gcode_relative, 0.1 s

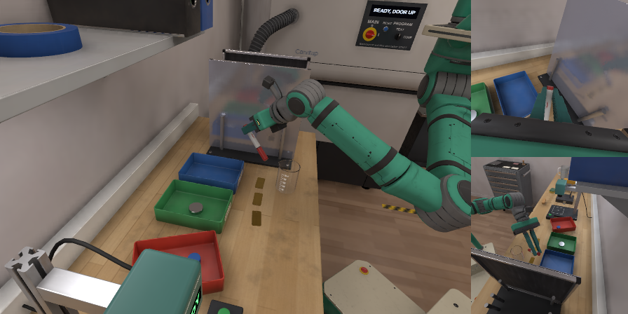R 358 525 190, 77 2 -64, 12 -99 11, 16. Camera -270 986 588, 70 -46 -55, -53 -85 4

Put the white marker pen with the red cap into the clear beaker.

G91 G1 X-9.3 Y-11.8 Z4.1 A1.1 B-2.9 C-2.5 S0.0
